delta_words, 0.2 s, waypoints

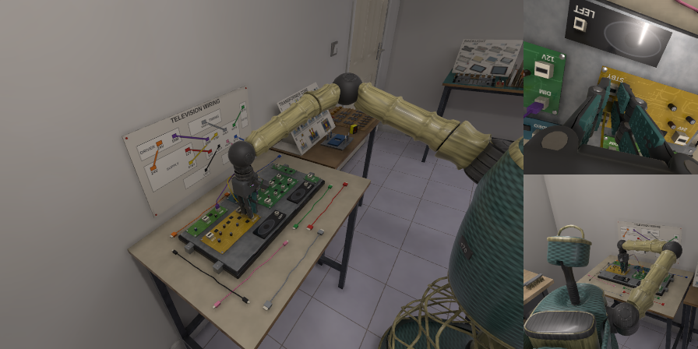R -91 644 741, 1 100 0, -60 0 -80, 13. Base. Camera 718, -4 55 83, 100 7 0

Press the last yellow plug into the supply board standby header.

R right 4 down 2 near 3 tipaway 0 close 3 B500500500
